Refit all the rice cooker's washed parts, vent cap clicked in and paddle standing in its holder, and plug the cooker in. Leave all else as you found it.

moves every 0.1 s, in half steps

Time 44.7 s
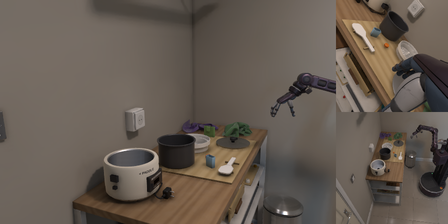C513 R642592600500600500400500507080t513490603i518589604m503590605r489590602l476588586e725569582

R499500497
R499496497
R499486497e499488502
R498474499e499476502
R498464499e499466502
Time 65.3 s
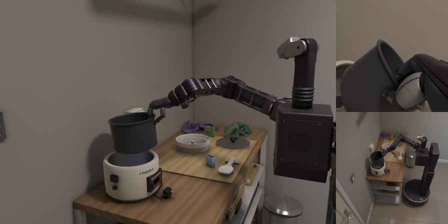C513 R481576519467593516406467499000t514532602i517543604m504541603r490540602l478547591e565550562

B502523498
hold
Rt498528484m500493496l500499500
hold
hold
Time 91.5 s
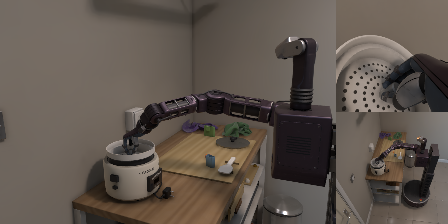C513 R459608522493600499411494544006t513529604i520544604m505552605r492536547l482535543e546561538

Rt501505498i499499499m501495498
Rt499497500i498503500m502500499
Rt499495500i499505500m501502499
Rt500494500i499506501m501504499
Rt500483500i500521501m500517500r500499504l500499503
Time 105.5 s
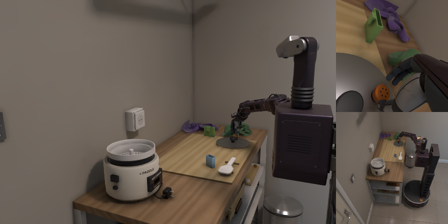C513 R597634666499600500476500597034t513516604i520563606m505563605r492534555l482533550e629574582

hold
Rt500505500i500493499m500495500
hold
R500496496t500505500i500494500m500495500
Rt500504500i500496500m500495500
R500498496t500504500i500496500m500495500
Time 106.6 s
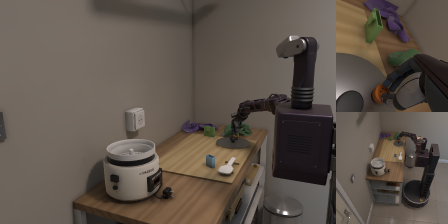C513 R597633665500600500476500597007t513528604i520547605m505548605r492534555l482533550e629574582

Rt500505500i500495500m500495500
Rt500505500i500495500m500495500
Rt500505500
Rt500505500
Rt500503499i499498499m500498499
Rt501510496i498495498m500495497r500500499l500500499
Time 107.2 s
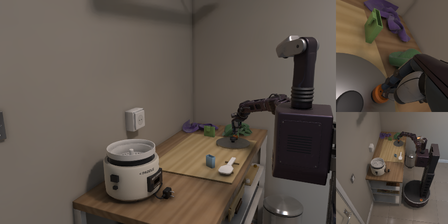C513 R597633665500600500476500597000t513534605i521542606m505543606r492534555l482533550e629574582

Rr500500497l500500498
Rt500504499i499498499m500498499
Rr500500497l500500498
R497504496501500498500
R497512496r500501498l500501499
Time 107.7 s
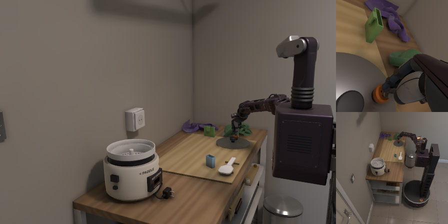C513 R597634665500600500476500597000t513535604i520542605m506542605r492534552l482533547e629574582

R500514496l500501499
R500514496
R500514496t501508497i499496498m499496498
R499520497t502516493i498492497m499493496
R499524497t503522490i497489496m499490495r500501499l500500499
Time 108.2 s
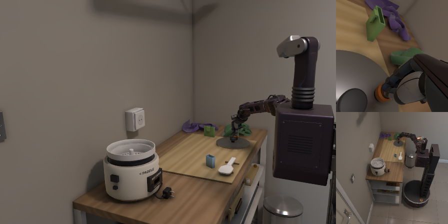C513 R597636665499600501477499597000t513536604i520541605m505541604r492535551l482534546e628576583

R498530499r500501498l500501498
hold
Rt502515492i497492496m501496497r499501498l500501498
Rt502513494i497493497m501497498
Rt502512494i497494497m501497498
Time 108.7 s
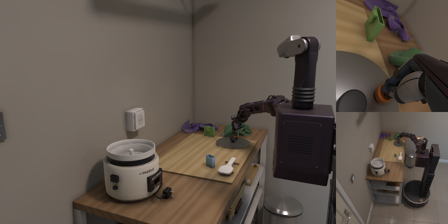C513 R597636666499600501477498597000t512540603i520538604m504537603r491536548l482535543e627576583

R500526496
R500510496t501502499i500503501m501504501r500500501l501499502
R500488496t500482502i502518502m501522503r500498505l500499503
R495460491t500468502i501527501m501528502r501497505l500499503
R488436479t499468502i500527500m501529502r500499505l500499502
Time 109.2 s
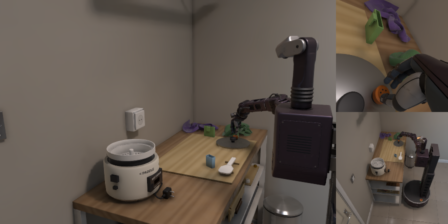C513 R597631665500600500476500597028t513519605i521560606m505560605r492534552l481534546e630574582

R481442456i499517499r500500504
R474462442r500500502l500500501
R475482446r500500501l500500501
R478492458l500500501
R487496476l501500501
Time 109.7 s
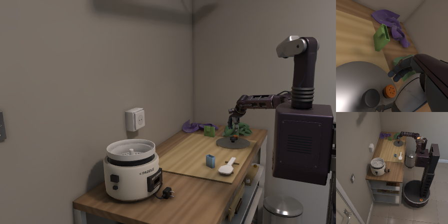C513 R591624653500600500476500597052t512507604i520571605m506571605r492534555l481533548e641572579

R495498491l501500501
R499500497l500500501
Rl500500501
Rl500500501
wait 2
R498500499
hold
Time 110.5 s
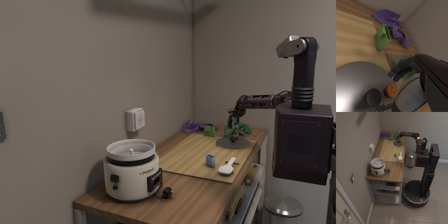C513 R591624653500600500476500597052t512507604i520571605m506571605r492534555l482533549e641572579

hold
hold
R501518498
R501538498
R499544497
R499542497
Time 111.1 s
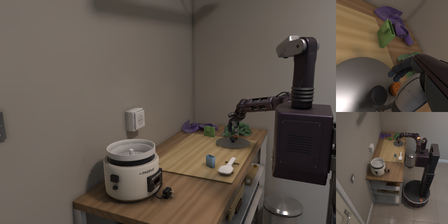C513 R591631653500600500476500597052t512507604i520571605m506571605r492534555l482533549e640573580

R499540497
R499536497
R501520498
R501506498
hold
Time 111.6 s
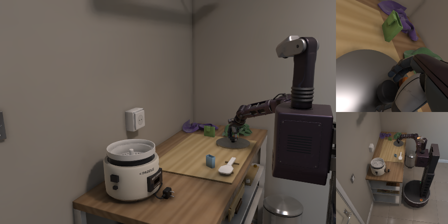C513 R591638653500600500476500597052t512507604i520571605m506571605r492534555l482533549e638574580

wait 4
R499496497
hold
R499498497
hold
Rt500506500i500495500m500495500
hold
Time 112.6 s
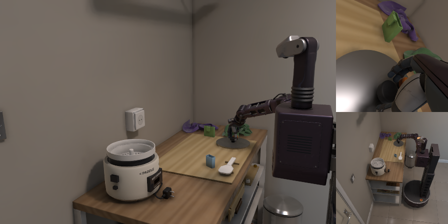C513 R591638653500600500476500597046t512510604i520569605m506569605r492534555l482533549e638574580

Ri500495500m500495500
Rt500504500i500495500m500495500
Rt500504500i500495500m500495500
Rt500504500i500495500m500495500
Rt500504500i500495500m500495500
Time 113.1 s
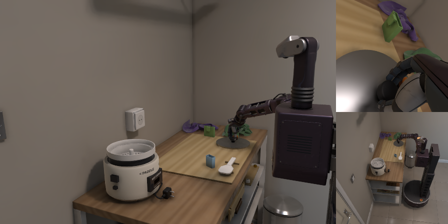C513 R591638653500600500476500597033t512515604i520561605m505561605r492534555l482533549e638574580

Rt500504500i500495500m500495500
Rt500499500i500495500m500499500
Rt501504500i499498500m500497499
Rt501513498i499495499m500494498r500500498l501500499
Rt502522494i499491497m499490496l501500498
Rt502523493i499490497m499489496r500500497
Rt502524493i498488497m499487496l500500498
R499494497r500500498l500500498
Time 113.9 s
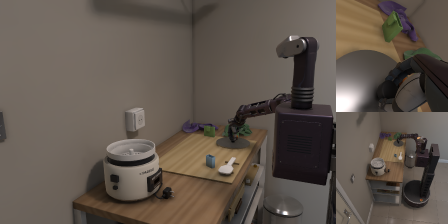C513 R591638653500600500476500597027t512518604i520558605m505559605r492534552l482533547e638574580

R497474496r500500498
R494452490r500500498l500500498
R477444474502494501500
R457442455502490501500r500500498l500501498
R441446441500486500500
